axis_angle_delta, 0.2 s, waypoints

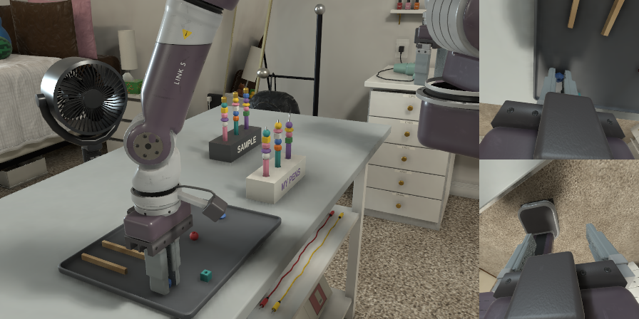R 313 -269 997, 0 0 -100, 0 -100 0, 94. L 334 512 799, -1 0 -100, 30 -95 0, 15. Base. Camera -163 826 1206, 68 -65 -35, -69 -72 -1

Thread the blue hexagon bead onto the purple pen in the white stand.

right rotation: 0.94 0.35 -0.01 0.1
left position: 0.0 -0.1 0.6; gripper: 1.4
base: 0.0 0.0 0.0
